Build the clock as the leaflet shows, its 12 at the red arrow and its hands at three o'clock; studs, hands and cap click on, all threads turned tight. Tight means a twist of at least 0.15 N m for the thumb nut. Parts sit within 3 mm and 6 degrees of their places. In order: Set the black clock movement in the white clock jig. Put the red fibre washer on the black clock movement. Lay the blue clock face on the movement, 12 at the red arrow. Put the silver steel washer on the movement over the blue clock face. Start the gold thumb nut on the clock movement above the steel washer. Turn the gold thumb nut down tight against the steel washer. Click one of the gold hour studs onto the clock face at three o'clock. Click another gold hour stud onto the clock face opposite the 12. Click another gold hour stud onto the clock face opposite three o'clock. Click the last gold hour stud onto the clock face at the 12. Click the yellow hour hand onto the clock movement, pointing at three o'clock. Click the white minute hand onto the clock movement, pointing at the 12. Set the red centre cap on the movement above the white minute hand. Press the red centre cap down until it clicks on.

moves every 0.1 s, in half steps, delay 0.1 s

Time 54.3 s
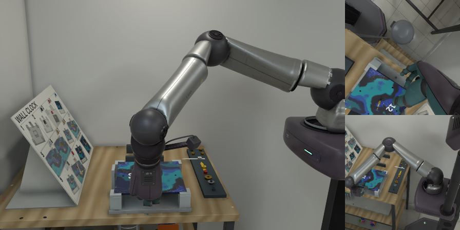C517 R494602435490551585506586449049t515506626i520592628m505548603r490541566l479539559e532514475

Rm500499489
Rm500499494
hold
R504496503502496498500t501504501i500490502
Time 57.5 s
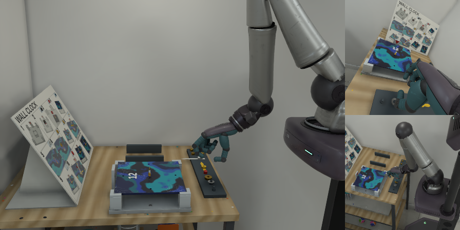C517 R536602475486598487402488513017t517525606i517570607m506543574r490540566l478539560e560470465

R514570512519468485500
R507546505
hold
hold
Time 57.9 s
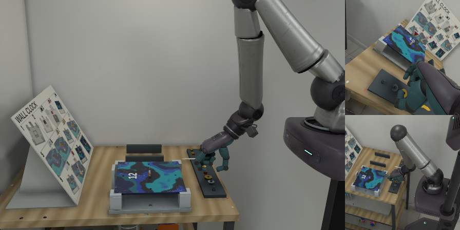C517 R539613479500600500401500489017t517525606i517570607m506544574r490540566l478539560e552478465

hold
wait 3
R500500498
hold
hold
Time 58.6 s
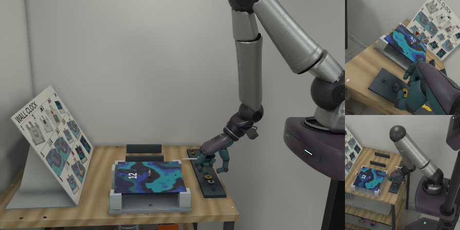C517 R539614478500600500401500488017t517525606i517570607m506544574r490540566l478539560e551479465

hold
hold
R502518500
R500536498
R500544498
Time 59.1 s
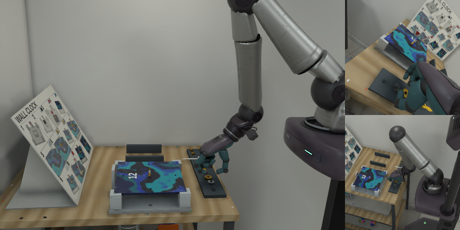C517 R539615478500600500401500488017t517525606i517570607m506544574r490540566l478539560e550479465

R500538500
R502526500
R502516500
hold
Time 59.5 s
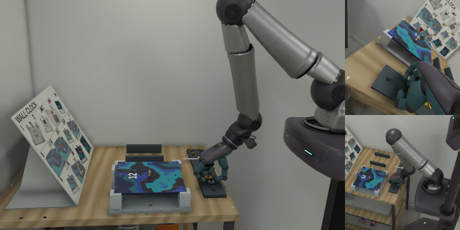C517 R539621478500600500401500488017t517525606i517570607m506544574r490540566l478539560e544487466

hold
R502500502
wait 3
Rt501505500i501495500
hold
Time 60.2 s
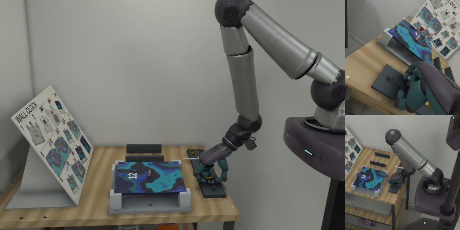C517 R539622478500600500401500488017t517525606i517570607m506544574r490540566l478539560e543488466

hold
Ri500495500
Rt500501500
Rt499497500i500495500
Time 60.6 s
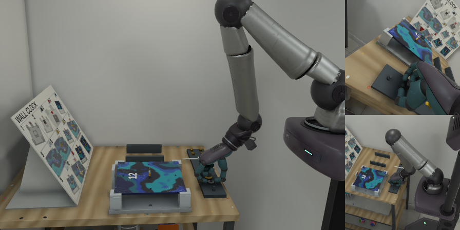C517 R539622478500600500401500488010t518530606i518564607m506543574r490540566l478539560e543488466

Rt500498500i500499500
Rt500501499i500499499m500500499r500500499l501500499
Rt501505498i501497498m500500497r500500497l501500497
hold
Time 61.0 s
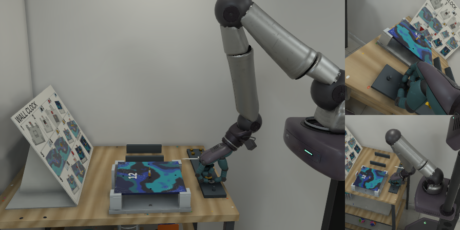C517 R539622478500600500401500488010t517528606i518561608m506543574r490540566l478539560e543488466

R502496500t500503499m500500497r500500497l501500497
R502490500i500496499m500500497r500500497l501501497
R502476500m500500497
R502462500m500500497r500500497l500500498
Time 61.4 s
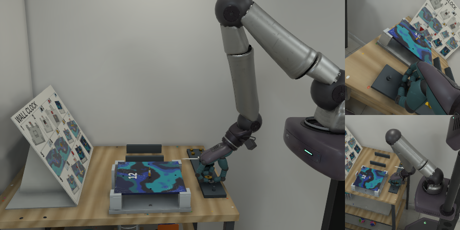C517 R539622478500600500401500488007t518531606i518561607m506543571r490540563l479539556e544488466

R496434499m500500497r500500497l500501498
R486402496
R459386492m500500497r500501498
R426394484
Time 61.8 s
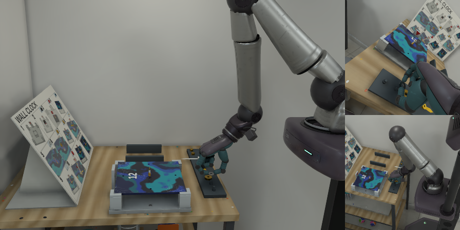C517 R538612478500600500401500488007t518531606i518561608m506544567r490540559l479540553e553477465

R392424477
R367458473e526480478
R355482469m500501500r499501499l500501499
R349494468
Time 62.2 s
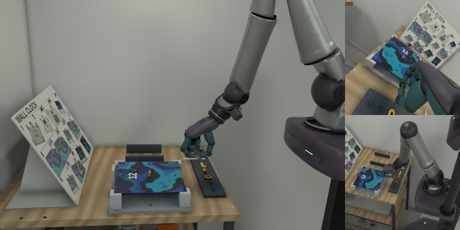C517 R523598475500600500401500488007t518531606i518561608m506544565r490541558l479541553e569464461

R351504467
R359518470
R388524476
R431522485
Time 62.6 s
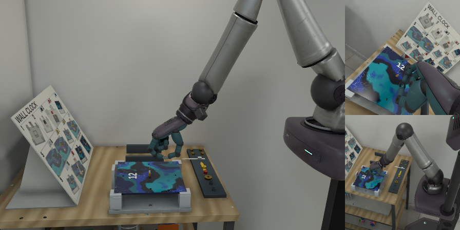C517 R498599469500600500401500488007t518531606i518561608m506544565r490542558l478542552e562468461

R471514493
hold
R500502500
hold
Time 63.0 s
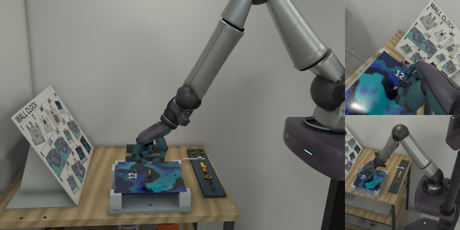C517 R490602467500600500401500488007t518531606i518561608m506544565r490542558l478542552e557473462

hold
hold
R502500500
R504504499
R504514499
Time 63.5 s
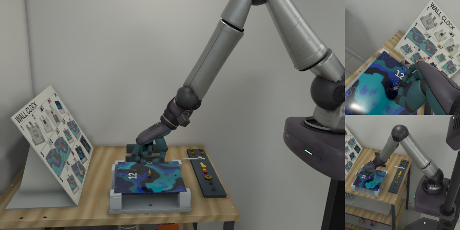C517 R489602467500600500401500488007t518531606i518561608m506544565r490542558l478542552e556473461

R504526499
R502532500
R502534502
R502530502
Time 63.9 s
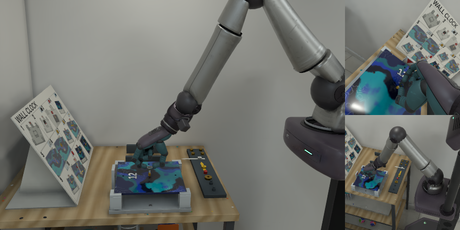C517 R490607467500600500401500488007t518531606i518561608m506544565r490542558l478542552e554475459

R502524500
R502520500
R502518500
hold
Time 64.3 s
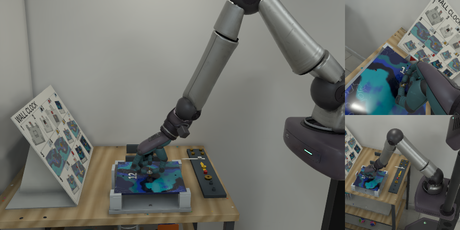C517 R490611467500600500401500488007t518531606i518561608m506544565r490542558l478542552e550479458

hold
hold
R502500500
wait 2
Rt499501500i500498499
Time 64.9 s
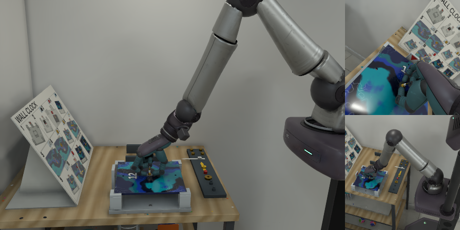C517 R490612467500600500401500488007t518531606i518561608m506544565r490542558l478542552e549480457

Rt500500499i500499500
Rt500498500i500502500
Rt500495501i499505500
Rt500492502i499509500m500499502r500500502l500499502
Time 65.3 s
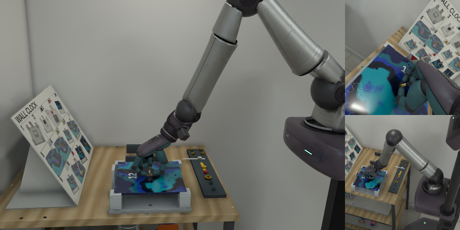C517 R490612467500600500401500488008t518530606i518562608m506544565r490542558l478542552e549480457

Rt499495500i499507500m500499505r501498503l500498504
Ri499505500m500499507r500499506l500499503
Rt499499499i500501500m500500506r500499505l500500503
Rm500500504r500500504l500500503
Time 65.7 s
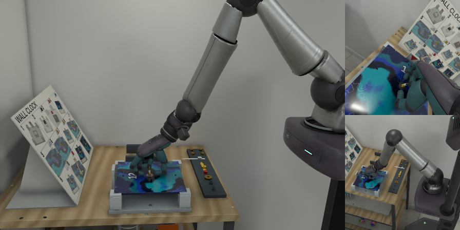C517 R490612467500600500401500488017t517524607i517569608m506543569r490540561l478540555e549480457

Rm500500503l500500502
R502480502r500500502l501500502
R502448500l501500501
R525428510e557442521
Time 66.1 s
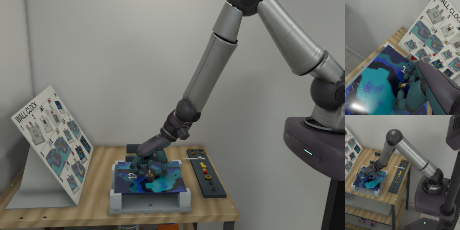C517 R490612467500600500401500488018t517524606i517570608m506543574r490540565l478540558e549480457

R564428528l500499501e568434519
R606450545e566442516
R633472555e556454517
R645490559
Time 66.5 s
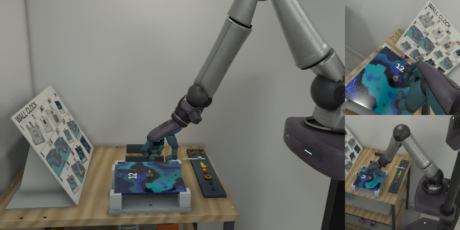C517 R500600471499600500401499488018t517524606i517570608m506543574r490540566l478539559e559470460

R649498560500500498500
R645510559
R637526556
R614552546
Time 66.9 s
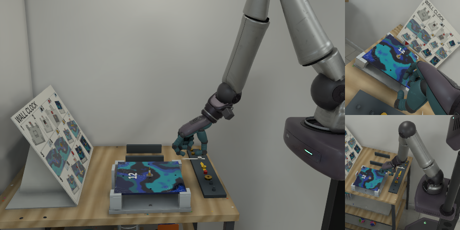C517 R524600481500600500401500488018t517524606i517570608m506543574r490540566l478539559e566466464

R584578533
R551580522
R527560510
R511532506
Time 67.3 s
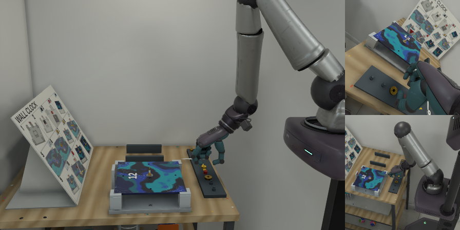C517 R537612487500600500401500488018t517524606i517570608m506543574r490540566l478539559e556474471

hold
hold
hold
hold
R502524498t500498500i500502500
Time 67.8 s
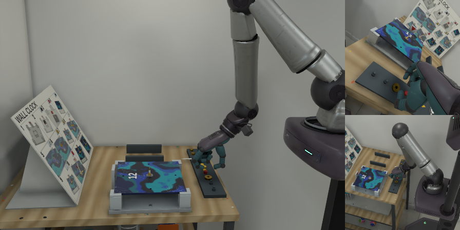C517 R538614487500600500401500488018t517524606i517570608m506543574r490540566l478539559e552479473

R502546498
R502554500
R502544500
R502526500
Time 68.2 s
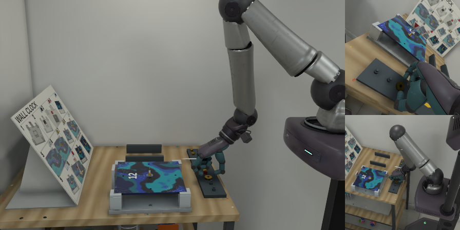C517 R537621487500600500401500488021t517522606i517572608m506543574r490540566l478539559e547485474

R502516500
hold
hold
hold
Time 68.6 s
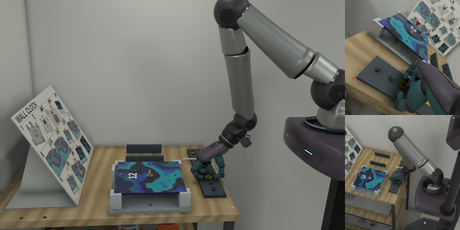C517 R537624487500600500401500488020t517522606i517571607m506543574r490540566l478539559e544489475

Rt501505500i500496501
hold
Ri500496501
Ri500496501
Rt500502501i500496501
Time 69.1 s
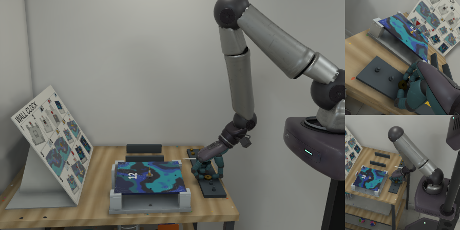C517 R537624487500600500401500488014t517526606i517567607m506543574r490540566l478539559e544489475

Ri500496501
Rt500503501i500496501
Rt500500499i500499499
R504504501500500500500t500502499i501498499m500500497r500500497l501501498
hold
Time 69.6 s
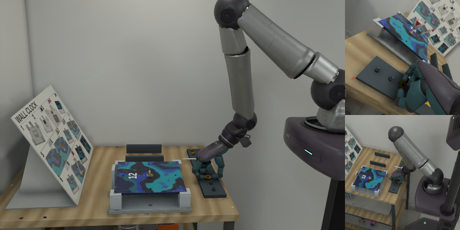C517 R537623487500600500401500488011t517527607i518564608m506543574r490540566l478539559e544489475

R504500501t500504499i500496499m500500497r500500497l501501497
R504494499m500500497r500500497
R504486499
R504470501t500502499m500500497r500500497l500500498e518470487
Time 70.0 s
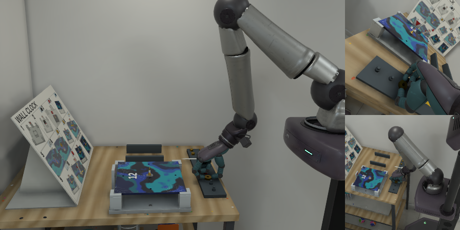C517 R537624487500600500401500489010t518528606i518564607m507543571r490540563l479540557e544489475

R500452500500498500500t500501500i501497500m500500497r500501498l500500498
R492426497500484500500m500501498
R481406491500466500500
R468406485500440500500i500497498m500500501
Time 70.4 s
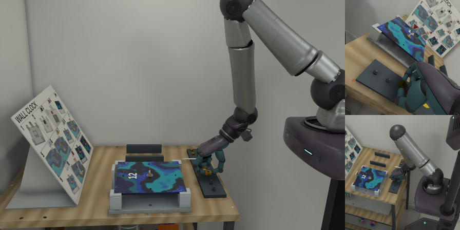C517 R537619487500600500401500488010t518529606i518564608m507543567r490541560l479540554e549482473

R458422483500416500500
R449448480500400500500e525478496
R445468479500390500500
R443484477500386500500
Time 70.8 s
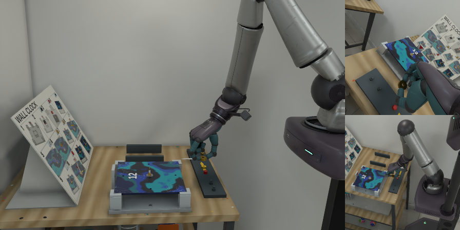C517 R530604484499600500414499449011t518529607i518564608m507544568r490541560l479540554e561470472

R443494475500384498500t500502499i501496499m500500499
R445498475500384498500m500501498r500501499
R444500473500384498500t500503498i501495498l500501499
R443500475500384500500m500501498r500501498
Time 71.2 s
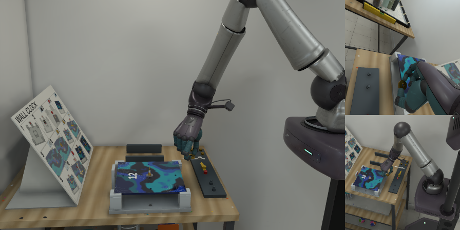C517 R522602480499600500455500411011t518529607i518564608m507544567r490541560l479540554e554475470

R441500475500384500500l500501499
R441500475500384500500
R442498473500384500500
R442498473500384500500
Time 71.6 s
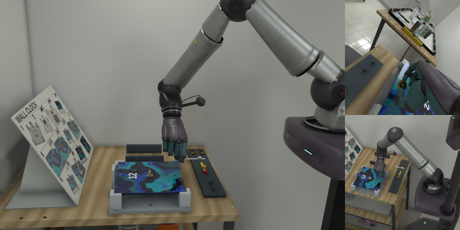C517 R511602475500600500527500404011t518529606i518564608m507545565r490542558l478541553e546485466

R439498474500384500500e455572436
R439500474500386500500e458582406
R440500472502386500500e465586389
R440502472502386500500e476590381
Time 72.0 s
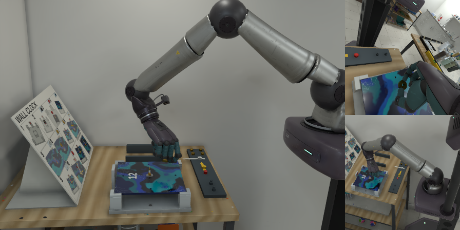C517 R500602471500600499581500441011t518529606i518564608m507545565r490542558l478541553e538496456

R444502473502390500500e488586385
R461506480500420500500e494570412
R480506489e497548445
R494506497500482500500
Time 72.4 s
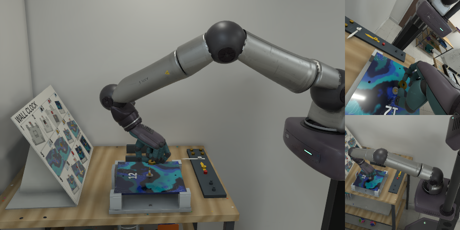C517 R491602467500600500600500497011t518529606i518564608m507545565r490542558l478541553e536509438

hold
hold
hold
hold
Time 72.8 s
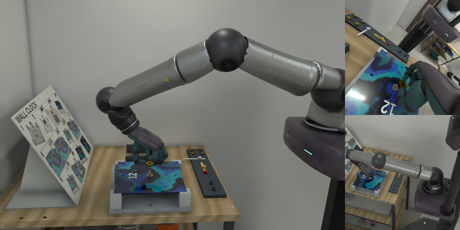C517 R490603466500600500600500505011t518529606i518564608m507545565r490542558l478541553e536512434

R502498502
hold
R501498504
hold
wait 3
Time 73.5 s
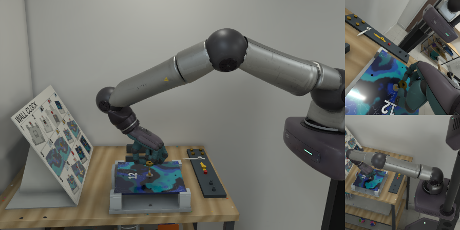C517 R490603467500600500600500505011t518529606i518564608m507545565r490542558l478541553e536512434

R502502500
R504506501
R504524501
R504538501
R502538500
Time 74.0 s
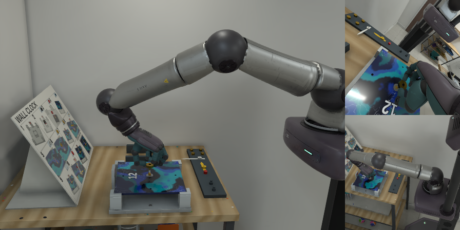C517 R490605466500600500600500505011t518529606i518564608m507545565r490542558l478541553e535513434

R502528500
R502518500
R502512500
R502508500
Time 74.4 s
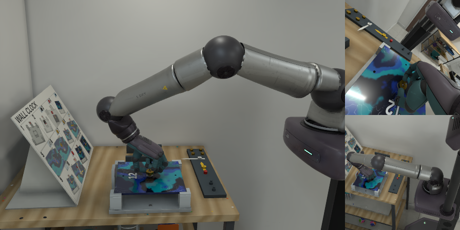C517 R490610466500600500600500505011t518529606i518564608m507545565r490542558l478541553e534516435

hold
hold
R502504502500550500500t499506498i501492497
R502504502500598500500t500510497i502488495
R500504502500638500500t500511496i502487494m500500499r499501499l500500499
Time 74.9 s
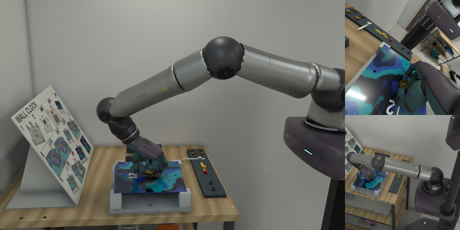C517 R490611466500600500600500500011t518529606i518564607m507545565r490542558l478541553e534517435

R500504502498652500500m500500498
R500502502498656500500r500501498
R500502502498658500500l500500499e511442544
R500502502498658500500
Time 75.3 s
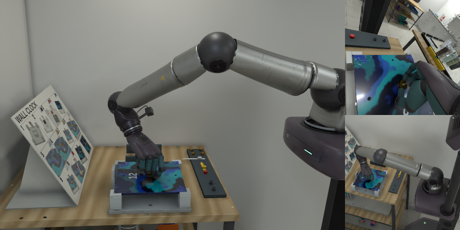C517 R490611466500600500570500429011t517529606i518564607m507545563r490543557l478542552e532513446

R500502502498658500500
R500502502500658500500
R502502502500658500500
R502502502500658500500
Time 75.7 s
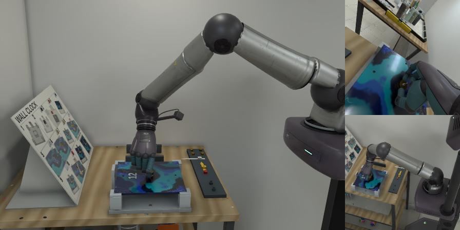C517 R489611467500600500490500400011t518529606i518564607m507545563r490543556l478542551e536502449

R504502503500658500500
R504502503500658500500
R506502503500658500500e551458421
R506504503500658500500
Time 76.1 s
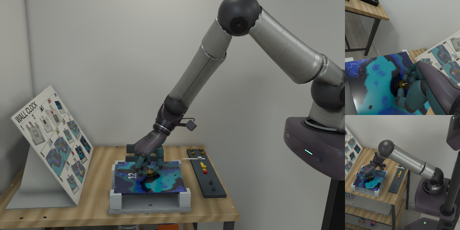C517 R489611467500600500417500444011t518528606i518563607m507545563r490543556l478542551e544491442

R506504503500658500500e552494387
R506504503500658500500
R506504501500658500500
R506502501500658500500
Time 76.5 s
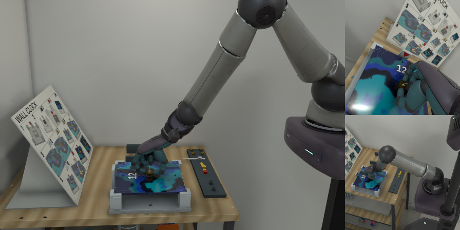C517 R490611467500600501404500528011t518528606i518563607m507545563r490543556l478542551e552487426

R506504499498658500500e510546435
R506504499500658500500
R506504499500658500500e466564487
R505504497500658500500
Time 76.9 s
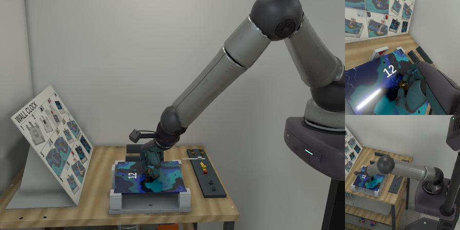C517 R490611467500600500460500592011t517528607i518563608m507545563r490543556l478542551e555493414

R505504497500658500500
R505504497500658500500
R505504497498658498500
R502504498498656498500
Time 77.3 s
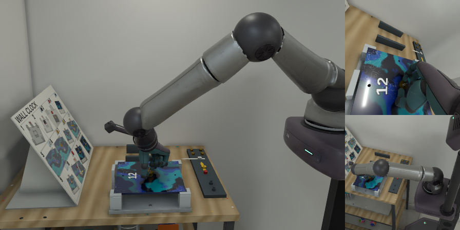C517 R490611467499600501545500589011t517529607i518564608m507545563r490543556l478542551e546505417

R502504498498648498500
R502502498498608498500
hold
R504502501498524500500
